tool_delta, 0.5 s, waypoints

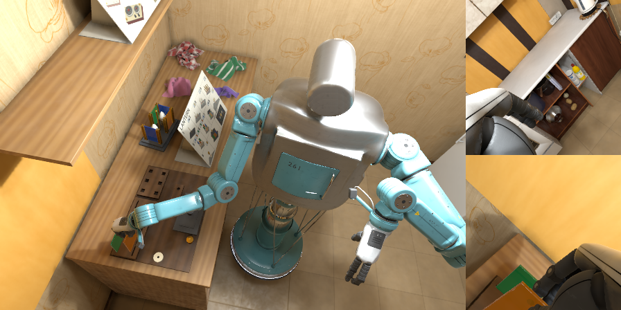R -331 1116 396, 0 100 0, -98 0 19, 0, tips 15 38 124, 24 52 125, 6 52 126. L 383 798 233, 0 100 0, 33 0 94, 96, tips 15 12 123, 21 -106 124, 4 -106 125. Base. Camera 1271, 5 82 58, 100 -7 0

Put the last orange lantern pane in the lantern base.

R406548406499499503500t501513496i498494497m500493497 L500500500 B500500500
